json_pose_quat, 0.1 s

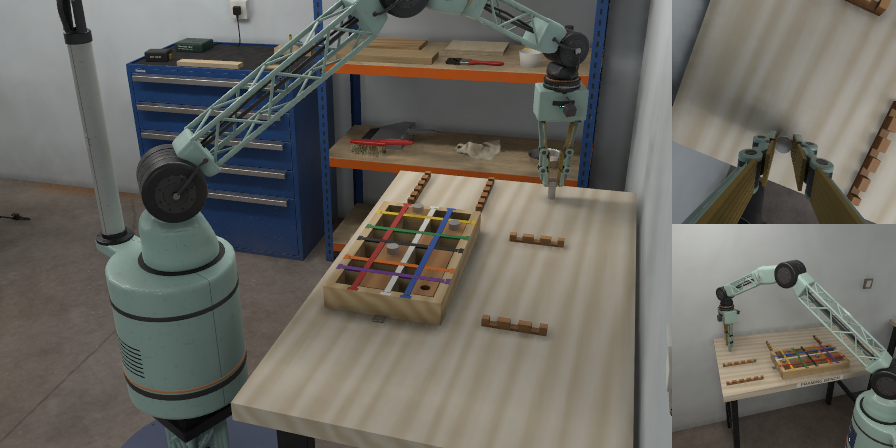R 900 -436 903, 0 0 -100, -65 76 0, 25. Base. Camera -787 -1360 1682, 62 65 -44, 71 -71 -4
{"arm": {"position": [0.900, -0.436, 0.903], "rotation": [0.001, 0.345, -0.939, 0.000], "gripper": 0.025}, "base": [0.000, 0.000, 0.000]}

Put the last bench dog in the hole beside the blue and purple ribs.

{"arm": {"position": [0.900, -0.436, 0.912], "gripper": 0.000}}
